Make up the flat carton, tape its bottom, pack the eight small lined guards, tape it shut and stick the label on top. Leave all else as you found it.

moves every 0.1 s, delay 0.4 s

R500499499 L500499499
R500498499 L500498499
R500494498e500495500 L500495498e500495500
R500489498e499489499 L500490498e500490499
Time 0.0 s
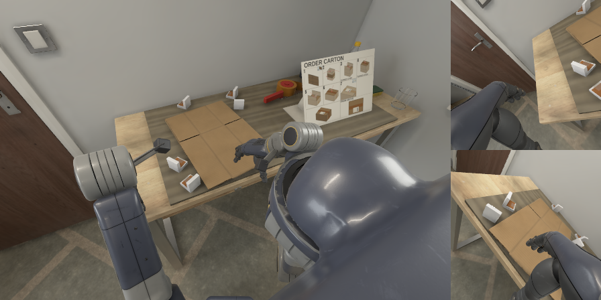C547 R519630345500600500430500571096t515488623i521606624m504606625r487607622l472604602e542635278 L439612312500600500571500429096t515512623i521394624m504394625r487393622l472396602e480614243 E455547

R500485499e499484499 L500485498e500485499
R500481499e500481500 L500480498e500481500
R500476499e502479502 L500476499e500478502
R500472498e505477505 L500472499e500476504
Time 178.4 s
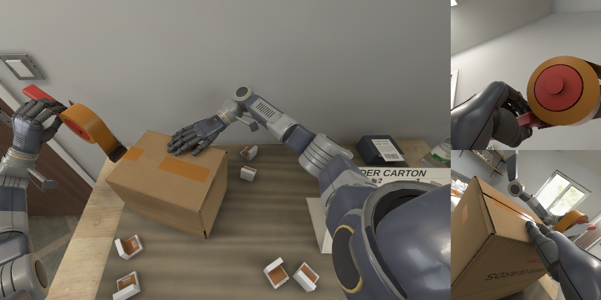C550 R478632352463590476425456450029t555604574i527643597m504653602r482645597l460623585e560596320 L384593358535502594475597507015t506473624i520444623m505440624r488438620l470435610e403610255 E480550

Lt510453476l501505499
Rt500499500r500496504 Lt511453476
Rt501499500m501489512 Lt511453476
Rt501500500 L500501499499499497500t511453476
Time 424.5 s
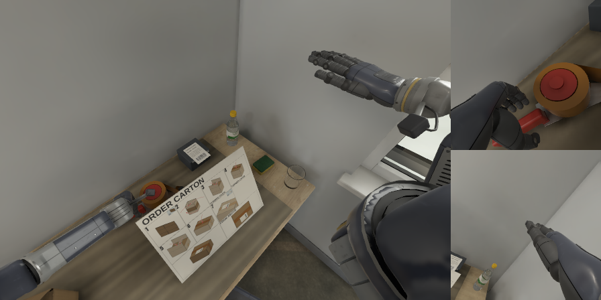C550 R559572344467582547452443567029t555604574i527644596m504653602r483645597l460623585e596613270 L410692329504600503560500420054t515488624i521419626m504419625r487418622l473416609e391605243 E480550

L499500499
Lt500496500i500504500m500504500r500504500l500503500
Lt500495500i500505500m500505500r500505500l500504500
Li500505500m500505500r500505500l500504500
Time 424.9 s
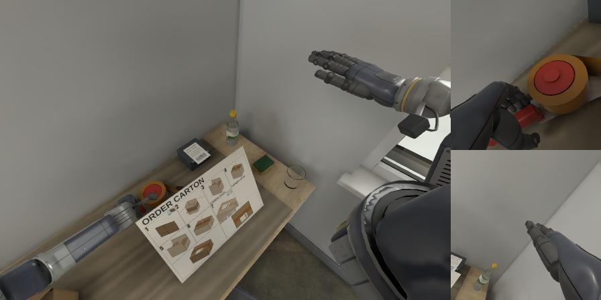C550 R559572344467582547452443567029t555604574i527644596m504653602r483645597l460623585e596613270 L410698329504600503560500420054t515488624i521419626m504419625r487418622l473416609e394608244 E480550

Lt500496500i500505500m500505500r500505500l500504500
Lt500496500i500506500m500505500r500505500l500504500
Lt500496500i500506500m500505500r500505500l500504500
Lt500496500i500506500m500505500r500505500l500504500
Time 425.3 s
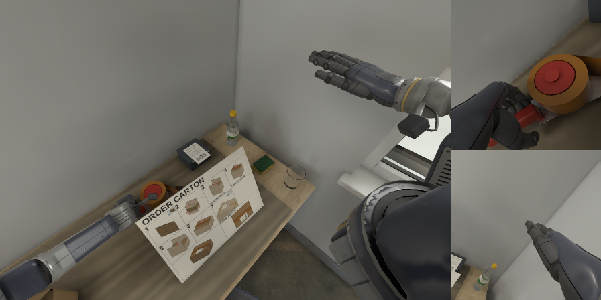C550 R559572344467582547452443567029t555604574i527644596m504653602r483645597l460623585e596613270 L410698329504600503560500420046t515484624i521423626m504423625r487422622l473420609e394608244 E480550

Lt500496500i500506500m500505500r500505500l500504500
Lt500495500i500506500m500505500r500505500l500504500
Lt500495500i500506500m500505500r500505500l500504500
Lt500495500i500501500m500505500r500505500l500505500
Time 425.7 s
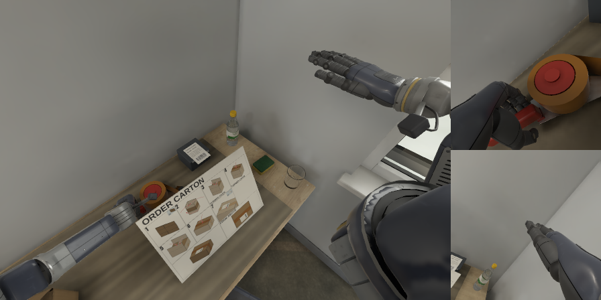C550 R559572344467582547452443567029t555604574i527644596m504653602r483645597l460623585e596613270 L410698329504600503560500420035t515480625i521430626m504429625r487428622l473425609e394608244 E480550

Lt500495500m500505500r500505500l500505500
Lt500495500m500505500r500505500l500505500
Lt500499500i500502500m500501500r500506500l500506500
Lt501482495i500511497m500505498r500503499l500507500
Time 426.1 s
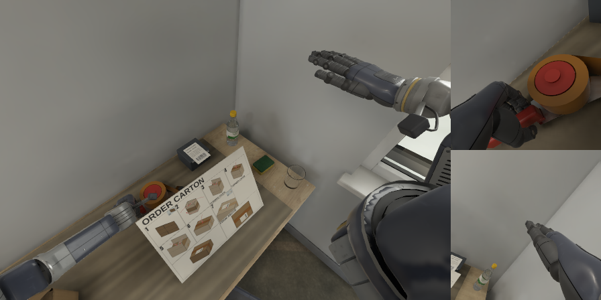C550 R559572344467582547452443567029t555604574i527644596m504653602r483645597l460623585e596613270 L410698329504600503560500420025t515475625i521435626m504435625r487434622l472429609e394608244 E480550

Lt504466485i499520493m500509495r501505498
Lt506455475i499523489m500513493r501508497
Lt506456476i499523490r501507497l501504499
Li500525489m501514494
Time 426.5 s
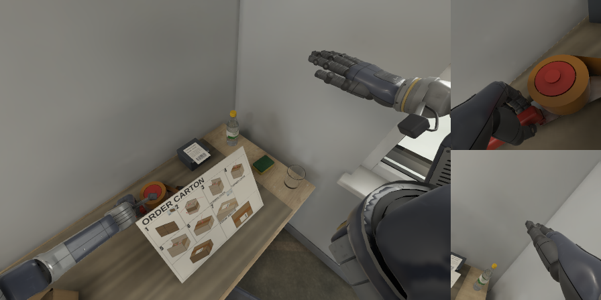C550 R559572344467582547452443567029t555604574i527644596m504653602r483645597l460623585e596613270 L410698329504600503560500420020t515472625i521437626m504438626r487439622l472437610e394608244 E480550

Lt504458477i502527489r501505498
Lt502459477i501528488r500503499l500501500
Lt500458477l500501500
hold
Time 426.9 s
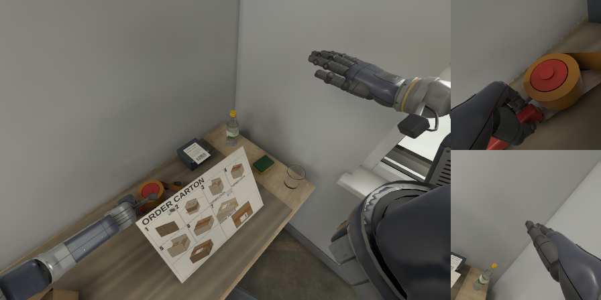C550 R559572344467582547452443567029t555604574i527644596m504653602r483645597l460623585e596613270 L410698329504600503560500420015t517468624i517437625m503439625r487441621l472441609e394608244 E480550

hold
hold
Lt499458477
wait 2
L498496505503505503500
L497492511506510506500
L496490513507512508500t498458477
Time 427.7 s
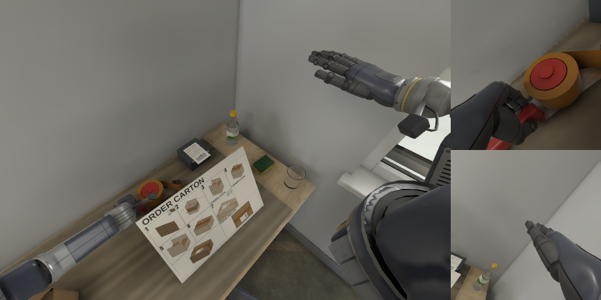C550 R559572344467582547452443567029t555604574i527644596m504653602r483645597l460623585e596613270 L410698329504600503560500420015t519468624i521437626m504440625r487442621l473444609e394608244 E480550

L496490512508512508500
L497489512508512508500
L497489511508512508500e498498500
L498489511508512508500
